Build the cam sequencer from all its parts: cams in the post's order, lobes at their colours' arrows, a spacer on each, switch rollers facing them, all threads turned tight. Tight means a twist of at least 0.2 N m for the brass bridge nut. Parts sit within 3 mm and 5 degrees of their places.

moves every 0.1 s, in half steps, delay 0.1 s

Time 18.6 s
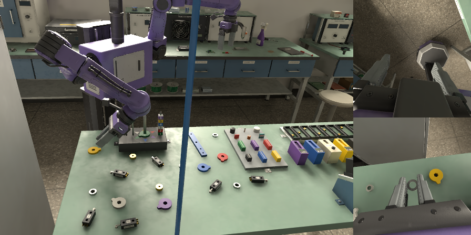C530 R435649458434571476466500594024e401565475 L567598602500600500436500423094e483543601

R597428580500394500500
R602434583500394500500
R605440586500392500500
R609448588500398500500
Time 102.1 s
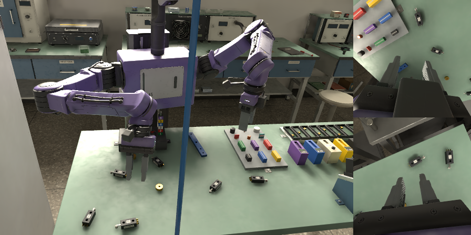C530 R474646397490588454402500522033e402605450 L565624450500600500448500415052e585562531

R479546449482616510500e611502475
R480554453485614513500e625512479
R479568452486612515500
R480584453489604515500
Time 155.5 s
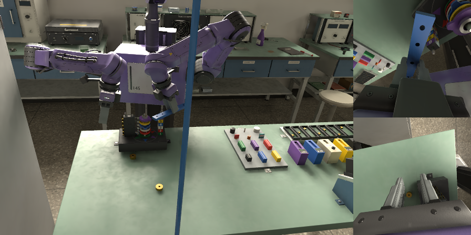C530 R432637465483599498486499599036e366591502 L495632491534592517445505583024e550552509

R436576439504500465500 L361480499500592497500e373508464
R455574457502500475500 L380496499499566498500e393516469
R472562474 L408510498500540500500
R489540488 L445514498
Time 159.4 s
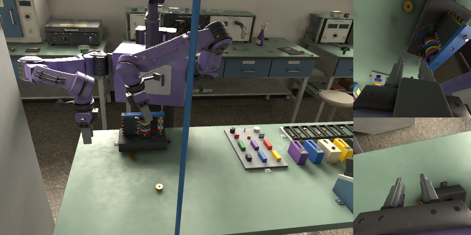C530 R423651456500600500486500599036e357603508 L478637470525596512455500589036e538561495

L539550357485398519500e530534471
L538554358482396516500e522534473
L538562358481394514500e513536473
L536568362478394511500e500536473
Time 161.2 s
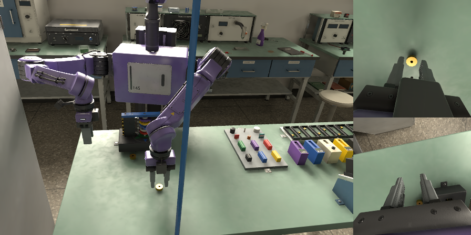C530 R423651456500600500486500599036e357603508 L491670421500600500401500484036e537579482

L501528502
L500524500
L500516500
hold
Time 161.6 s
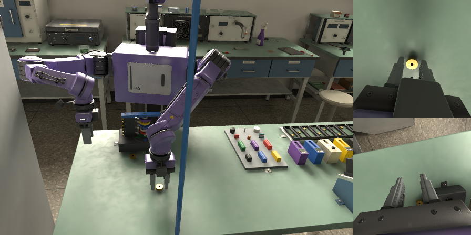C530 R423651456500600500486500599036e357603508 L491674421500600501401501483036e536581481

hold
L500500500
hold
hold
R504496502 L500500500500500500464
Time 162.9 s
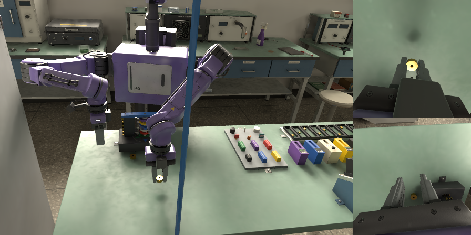C530 R436653458499600500463499593036e364603501 L491662426500600500402500482024e539573486

R562526510499422498500 L495392619500486500500e535400583
R562528510499420498500 L495404632502484499500e535406592
R563530509500420500500 L496414641503484500500e535414597
R562532510500422500500 L496424647503482500500e533424601
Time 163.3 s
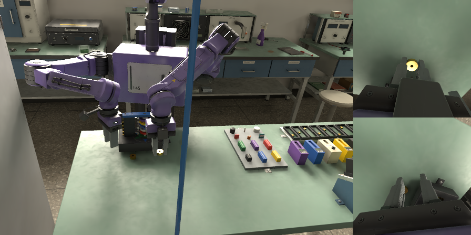C530 R445657460500600500429500570036e370603496 L490647445500600499403500475024e544558499

R560534508500422500500 L497432651503482500500e533432604
R559534510500422500500 L495440656502482499500e538444602
R558538508500424500500 L495448658502484499500e557466583
R555540508500432500500 L496458660502486499500e572488562
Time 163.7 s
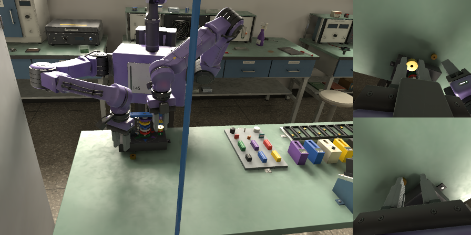C530 R455663461499600500406499535036e377604492 L489637468500600499406500466024e550548515

R552542508499444498500 L498468653503488500500e577506539
R541540507499464498500 L499482626e567514519
R528534505499480498500 L499494594503494500500e549518502
R514522501 L499500557e529514493
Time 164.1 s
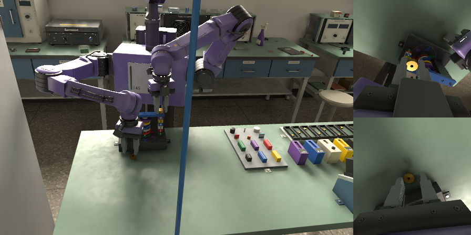C530 R462669462500600500401500511036e382606489 L488633489500600499408500461024e561549520

R506514500
hold
L501500504500500500500
L500500503
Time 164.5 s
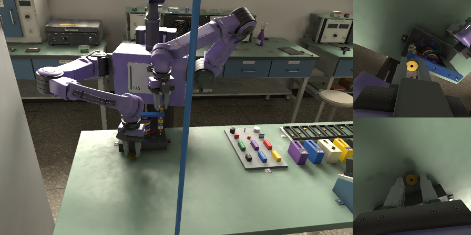C530 R462670462500600499401500510036e383607488 L488633492500600500408500460024e563550519

hold
R500500500
R500506500 L500506500e501504492
R501512502503500500500 L500512500e501510483
R501516502 L500516500e504514478
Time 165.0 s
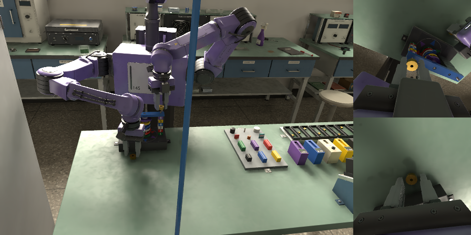C530 R462671462500600499401500510036e383607488 L488633492500600500408500460024e563551519

R503518500 L500516500e504514478
R501516502 L500514500e503512482
R500514500 L500512500
hold
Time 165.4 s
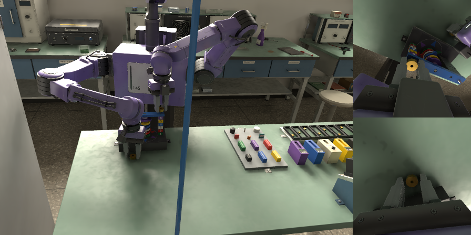C530 R463673462500600501401500510036e383608488 L488636492500600500408500460024e563552516

R500504500
hold
hold
R500500500499500498465
hold
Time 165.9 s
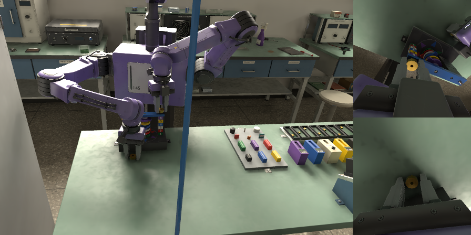C530 R463674462500600501401500510036e383609488 L488636492500600500408500460024e564553516

hold
R500500500500500500500
R500498500
R500492500
R500474500500498500500
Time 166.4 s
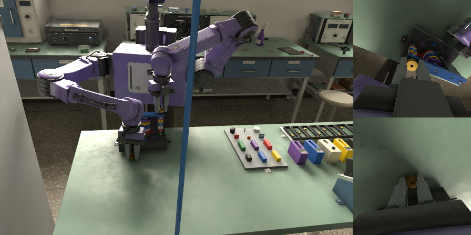C530 R463674462500600500401500510024e383609488 L488636492500600500408500460024e564553515

R498450501500496500500
R497420505500482500500
R495390512500458500500
R493370522500432500500
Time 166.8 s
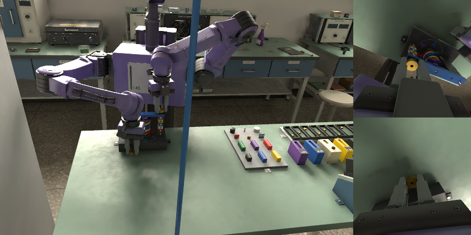C530 R462664463500600500400500503024e382603489 L488636492500600500408500460024e564553515

R488360535500412500500
R481364551501402502500
R473370566501398502500
R467388584501400502500
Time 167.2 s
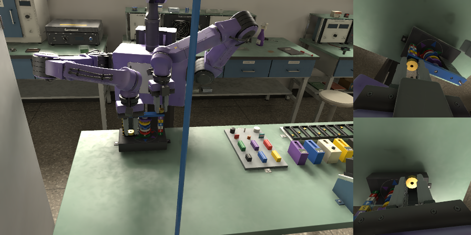C530 R460643469500600500410500456024e379590494 L488636492500600500408500460024e564553515

R461412598500408500500
R462444597500426500500
R468480581501452502500
R478502554501474502500
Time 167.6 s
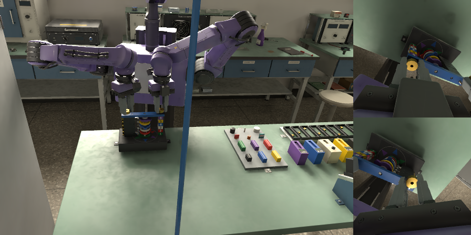C530 R454632483500600499437500423024e372584501 L488636492500600500408500460024e564553515

R488508529
R495506512
hold
hold
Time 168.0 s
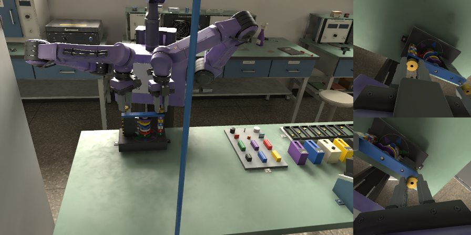C530 R453633487500600500440500420024e370584502 L488636492500600500408500460024e564553516

hold
R500506500
R499510498
R499516498
R499516498
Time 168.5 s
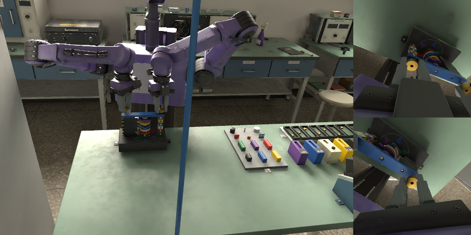C530 R453634487500600500440500420024e370585502 L488636492500600500408500460024e563553516

R500516500
R500514500
hold
hold
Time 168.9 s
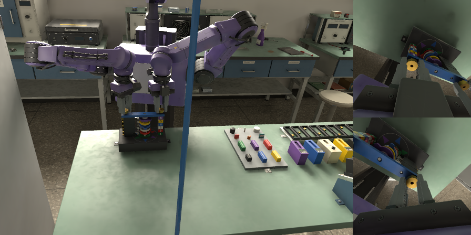C530 R453636487500600500440500420024e370586501 L488636492500600500408500460024e563553516

hold
R500502500500534500500e503510495 L500502500502548499500
R500502500500566500500 L500502500502598499500
R500502500500596500500 L500502500502640499500e530558440
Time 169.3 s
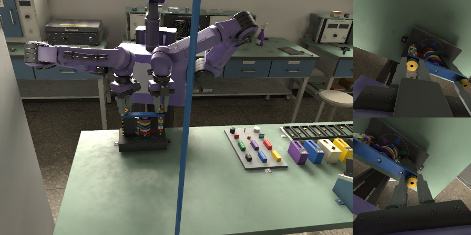C530 R453636487500600500431500427024e370587501 L488636492500600500403500477024e565554513

R500502500500608500500 L500502500501658502500
R500502500500612500500 L500502500501664502500e528570435
R500502500500614500500 L500502500501666502500
R500502500500614500500 L499502498500666500500e519570443
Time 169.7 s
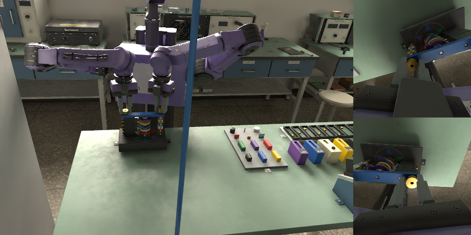C530 R453636487500600500403500476024e370588500 L488636492500600500418500557024e569564504

R500502500500614500500 L499502498500666500500
R500502500500614500500 L499502498500666500500e512572450
R500502500500614500500 L500502500503666500500
R499502498500614500500 L500502500503666500500e506570455
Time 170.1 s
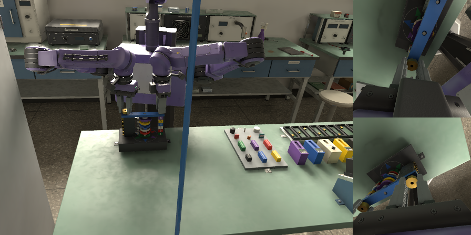C530 R453636487500600500407500536024e370590500 L488637492500600500491500600023e572574497

R499502498500614500500 L500502500502666499500
R499502498500614500500 L500502500500666500500e500572460
R497502500498614501500 L500502500500666500500
R497502500500614500500e503522492 L500502500503666500500e494574466
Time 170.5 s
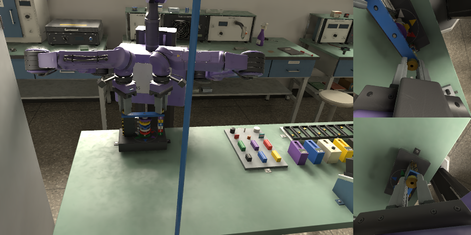C530 R453637487500600500443500582024e370592499 L488637492500600500571500571023e572584491

R497502500500614500500 L500502500503666500500
R497502500501614502500 L500502500502666499500e489574470
R498502501501614502500 L500502500500666500500
R498502501501614502500 L500500500500666500500e485576473
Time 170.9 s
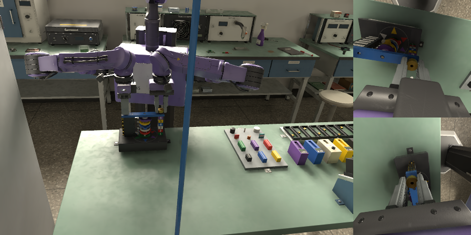C530 R453637487500600500499500600024e370595498 L488637492500600500600500491023e571595486

R498502501500608500500 L500500500500658500500
R498502501500580500500 L500500500500616500500
L500500500500568500500
hold
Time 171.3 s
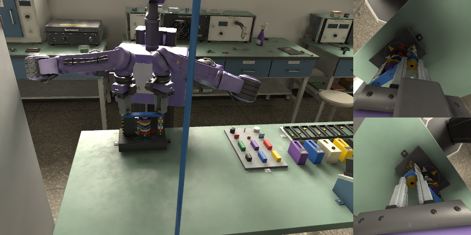C530 R453637487500600500545500589024e371597497 L488637492500600500571500430023e568604483

hold
hold
hold
R498502501501468502511 L500500500500452500511e504484505
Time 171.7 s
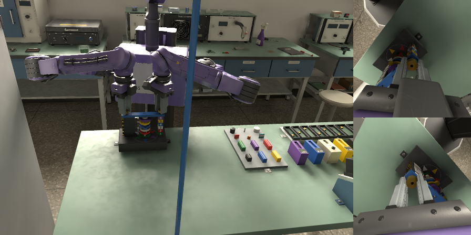C530 R453637487500600500548500588024e371597497 L488637492500600500568500427023e568604483

R498502501501436502500 L500500500500406500500
R498502501501410502500 L500500500500364500500
R500500500500398500500 L498500501500348500500e517434522
R500500500500394500500 L500500500500340500500
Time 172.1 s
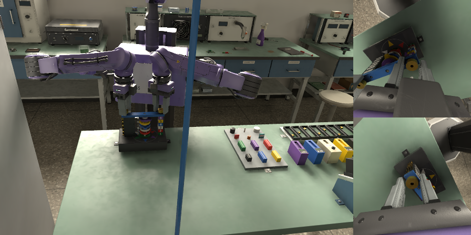C530 R452637487499600500512500599035e371595497 L488637492501600500597499475034e570597485

R500500500500392500500 L500500500500340500500e510436526
R500500500500392500500 L500500500500338500500
R500500500500392500500 L500498500500338500500e505436530
R500498500500392500500 L500498500498338501500
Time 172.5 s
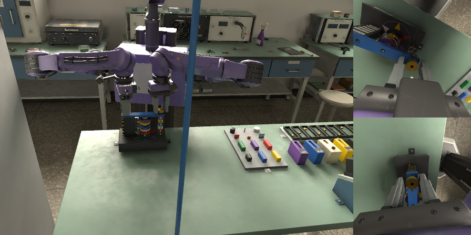C530 R453637487499600500456500590035e370593498 L488637492501600500583499556034e572586490

R500500500500394500500 L500498500500338500500e502438533
R500498500500394500500 L500500500499338498500
R500500500502392499500 L500500500500338500500e495438536
R500500500500392500500 L499500498499338498500
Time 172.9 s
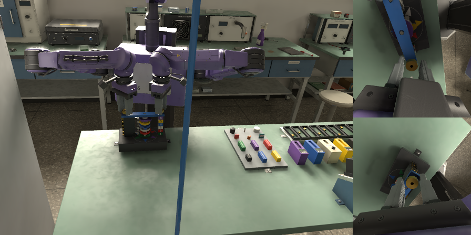C530 R453637487499600500415499552035e370590499 L488637492501600500511500599034e572576495

R500500500500392500500 L500500500500340500500e493438543
R500500500500392500500 L500500500500340500500e487438546
R500500500500392500500 L500498500500340500500
R500500500502392499500 L502498499499338498500e482438553
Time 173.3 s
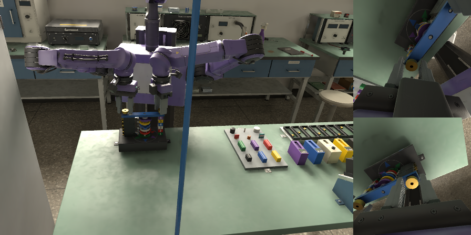C530 R453637487499600500400499498035e370589500 L488637492500600501433500574034e570567502

R500498500502394499500 L500498500499338498500
R498500501500394500500 L500500500499338498500e473438558
R500500500500394500500 L500500500497338500500
R500500500500392500500 L500500500498338501500e475452551
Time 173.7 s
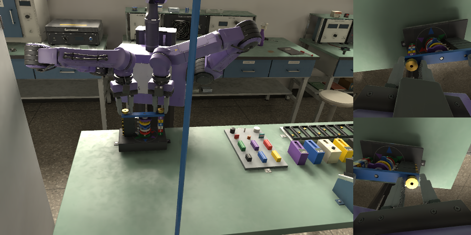C530 R452637487499600500417500444035e370587501 L488637492501600501400501497034e566557511

R500500500500398500500 L502498499498346501500e474460546
R500498500500424500500 L502498499500386500500
R500500500
R500500500500480500500 L500500500500472500500
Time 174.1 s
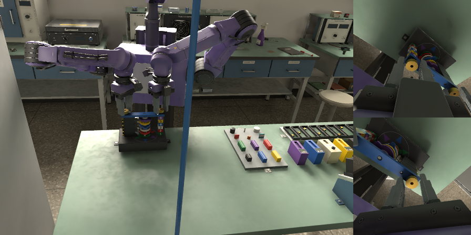C530 R453637487499600500449500414035e370585501 L488637492500600501424501435034e562551517

hold
hold
L500500500
R500500500500506500466 L500500500500508500466
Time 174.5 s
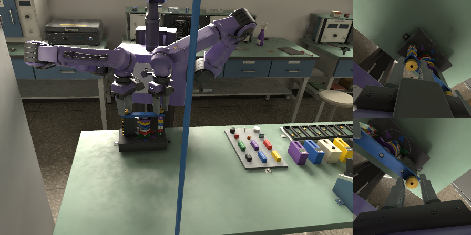C530 R453637487499600500452500412035e370585501 L488637492500600500427501432034e562551517

R500500500500532500500 L498500501500548500500e514520477
R500500500500564500500 L500500500500594500500
R500500500500590500500e500514494 L498500501500632500500e534554441
R500500500500604500500 L498500501500652500500
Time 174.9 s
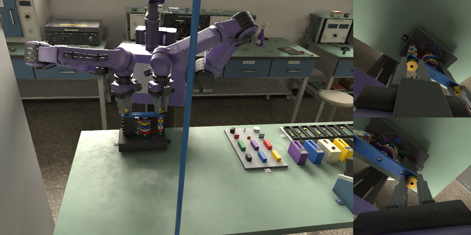C530 R453637487499600500432500426023e370586501 L488637492501600500407501463023e565555513

R500500500500608500500 L500500500500660500500e533568434
R500500500500610500500 L500500500501662502500
R500500500500610500500 L500500500501662502500e524570442
R500500500500610500500 L500500500503662500500
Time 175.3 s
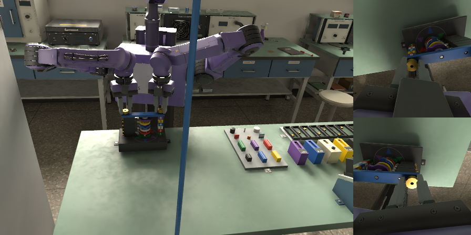C530 R453637487500600500403500475023e370588500 L488637492500600500411500545023e569565504

R500500500500610500500 L500500500502662499500e515568450
R500500500498610501500 L500500500502662499500
R500500500498610501500 L500500500501660502500e509570455
R500500500498610501500 L500498500501660502500
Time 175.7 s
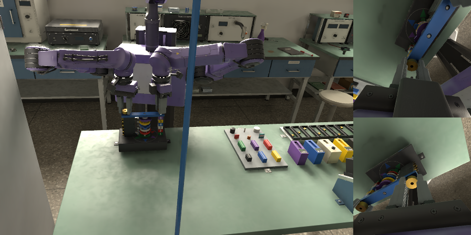C530 R453637487500600500406500533023e370590500 L488637492501600500475500597023e571575496

R500500500498610501500 L500498500501660502500e503568460
R500500500498610501500 L500498500501662502500
R497500500498608501500 L500498500500662500500e498570464
R497498500498608501500 L500498500500662500500
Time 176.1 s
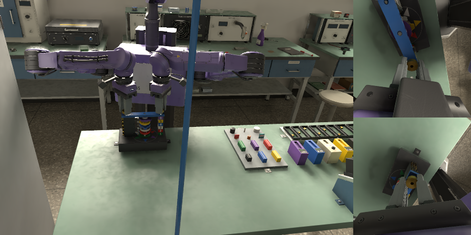C530 R453637487500600500439500579023e370592499 L488637492500600500557500582023e572585491

R498498501498610501500e502520493 L500498500500662500500e491570468
R498498501498610501500 L500498500500662500500
R498498501498610501500 L499498498500662500500e488570474
R498498501500610500500 L499498498500662500500
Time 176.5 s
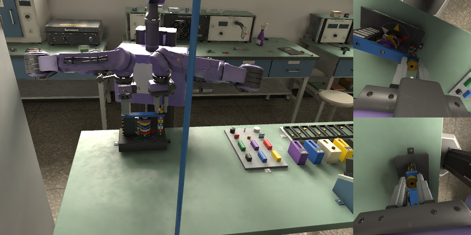C530 R453637487500600500492500600023e371595498 L488637492500600500599500511023e571595486

R498498501500610500500 L499498498500662500500e482572476
R498498501500604500500 L499498498500654500500
R498498501500578500500 L499498498501614502500
hold
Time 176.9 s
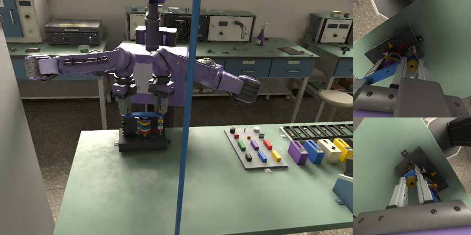C530 R453637487500600500545500589023e371597497 L488637492501600500576500436023e568605483

hold
hold
L499498498500502500500
hold
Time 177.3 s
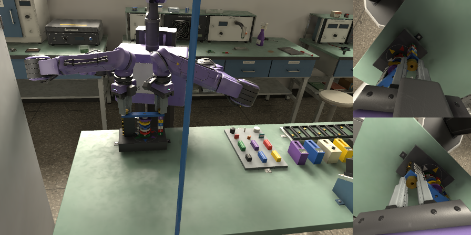C530 R453637487500600500553500585023e371598497 L488637492500600500568500426023e568607482

R498498501500494500511 L499498498500492500511
R498498501500468500500 L499498498500452500500e504482505
R500500500500436500500 L498500501500406500500
R500500500500412500500 L501500502500366500500e517446517
